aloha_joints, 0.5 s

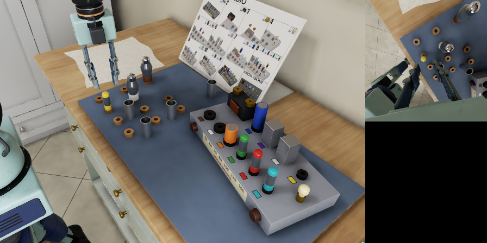R joints -40 10 -12 124 2 46 -51, 354 179 142, 0 -1 -100, 98 -21 1, 41. Torso joints 416. Base. Camera 117 -523 600, 44 61 -66, 81 -59 0
[-0.699, 0.173, -0.203, 2.168, 0.034, 0.806, -0.886, 0.30, 0.416, 0.000, 0.000, 0.000]

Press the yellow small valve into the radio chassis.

[-0.711, 0.206, -0.186, 2.170, 0.052, 0.769, -0.868, 0.30, 0.416, 0.000, 0.000, 0.000]
